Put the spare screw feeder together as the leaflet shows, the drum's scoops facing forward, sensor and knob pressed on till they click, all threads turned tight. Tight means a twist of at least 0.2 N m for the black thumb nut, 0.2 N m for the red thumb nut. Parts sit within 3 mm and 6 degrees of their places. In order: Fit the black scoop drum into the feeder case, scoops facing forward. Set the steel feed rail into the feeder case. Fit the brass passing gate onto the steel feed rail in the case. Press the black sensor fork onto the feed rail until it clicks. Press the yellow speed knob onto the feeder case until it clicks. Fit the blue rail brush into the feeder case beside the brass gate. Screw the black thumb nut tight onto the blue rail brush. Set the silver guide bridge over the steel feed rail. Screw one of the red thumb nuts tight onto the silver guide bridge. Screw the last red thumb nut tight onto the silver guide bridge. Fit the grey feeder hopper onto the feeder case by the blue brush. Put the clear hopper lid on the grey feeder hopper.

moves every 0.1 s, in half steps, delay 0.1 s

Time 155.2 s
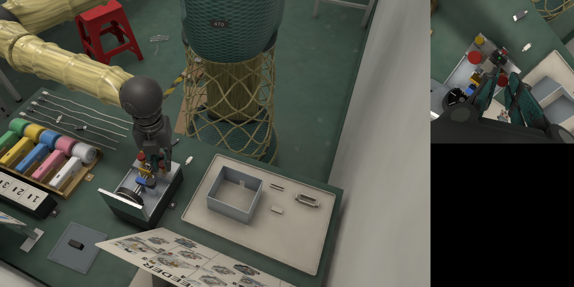C553 R461669367500600500598500482022e360608440

R501504502500606500500
R501504502500604500500e517520482
R501504502500604500500
R501504502500606500500
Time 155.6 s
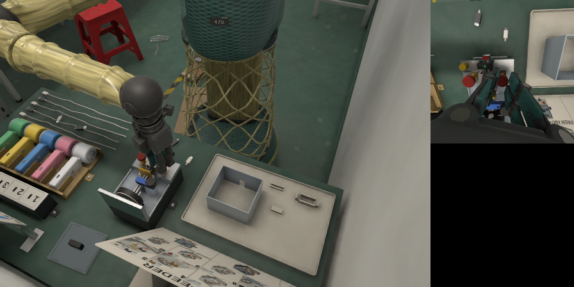C553 R461669367500600500558500418022e360608440

R501504502500606500500e517516482
R501504502499604498500
R501504502499604498500e515518483
R501504502500604500500
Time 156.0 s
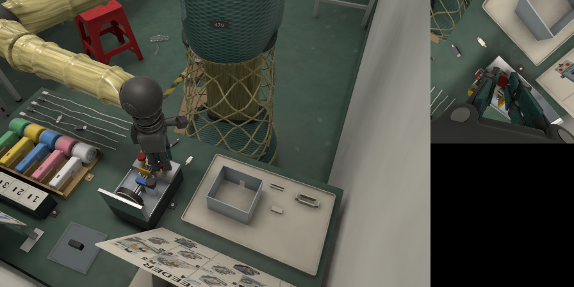C553 R461669367500600500484500401022e360607440

R501504502500604500500e517518479
R501504502500604500500
R501504502500604500500e519518481
R501504502500604500500
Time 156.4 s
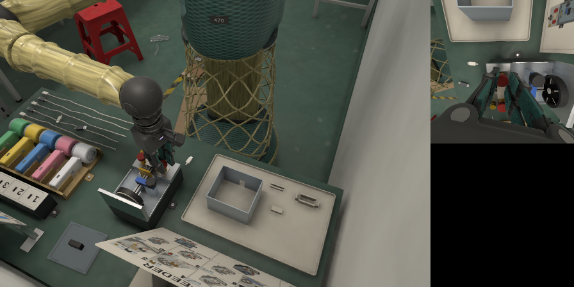C553 R461670367500600500419500441022e360607440

R501504502500604500500e517516482
R501504502500604500500
R501504502500604500500e517516482
R501504502500604500500
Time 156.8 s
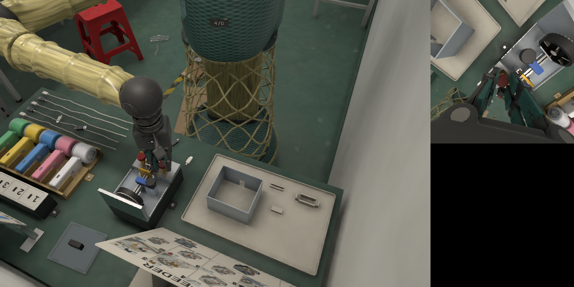C553 R461670367500600500401500514022e360606440

R501504502500604500500e517520479
R501504502500604500500
R501504502500604500500
R501504502500602500500e517516482
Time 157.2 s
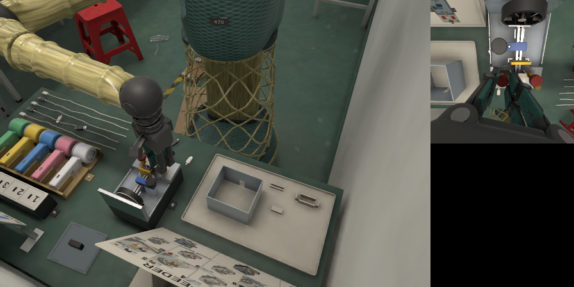C553 R461670367500600500439500579022e361605440

R501504502500604500500
R501504502500604500500e517518482
R501504502500600500500
R501504502500568500500e519522478
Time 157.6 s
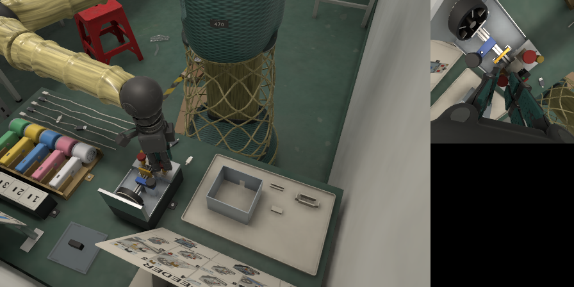C553 R461670367500600500511500599022e361605440

R501504502500528500500
hold
hold
R501504502500500500510
